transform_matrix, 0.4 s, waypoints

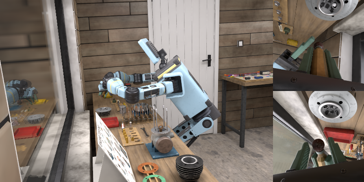R 683 91 165, 14 75 -65, -89 -19 -41, 42. L 666 118 189, 44 -63 -64, 83 56 1, 25. Base. Camera 51 2115 672, 16 -96 -23, -99 -15 -6
right matrix: 0.433 -0.890 0.140 0.683 -0.633 -0.190 0.751 0.091 -0.642 -0.414 -0.645 0.165; gripper: 0.042
left matrix: -0.349 0.830 0.435 0.666 0.536 0.558 -0.634 0.118 -0.769 0.012 -0.640 0.189; gripper: 0.025
base: 0.000 0.000 0.000

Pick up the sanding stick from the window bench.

right matrix: 0.119 -0.974 0.193 0.673 -0.688 0.059 0.724 0.088 -0.716 -0.219 -0.663 0.155; gripper: 0.091
left matrix: -0.560 0.750 0.353 0.674 0.544 0.654 -0.526 0.131 -0.625 -0.103 -0.774 0.192; gripper: 0.000
